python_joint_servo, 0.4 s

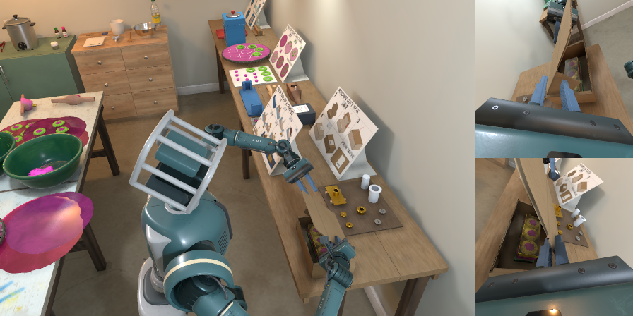R joints 59 45 -67 104 -79 30 -80, 513 -24 146, 32 88 -35, 74 -1 67, 7. L joints 76 70 -80 103 -39 44 -111, 495 193 185, 29 -86 -41, -76 6 -65, 27. Torso joints 337. Base. Camera 103 -817 1156, 9 79 -60, 99 -16 -6
right.servo_j([1.030, 0.791, -1.168, 1.814, -1.371, 0.525, -1.398])
right.gripper.move(0.007)
left.servo_j([1.318, 1.227, -1.389, 1.792, -0.687, 0.771, -1.945])
left.gripper.move(0.027)
torso.move(0.337)
base.move(0.000, 0.000, 0.000)

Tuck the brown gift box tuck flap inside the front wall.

right.servo_j([1.035, 0.789, -1.171, 1.810, -1.370, 0.534, -1.391])
right.gripper.move(0.006)
left.servo_j([1.714, 1.018, -1.503, 1.748, -0.974, 1.052, -1.428])
left.gripper.move(0.010)
torso.move(0.335)
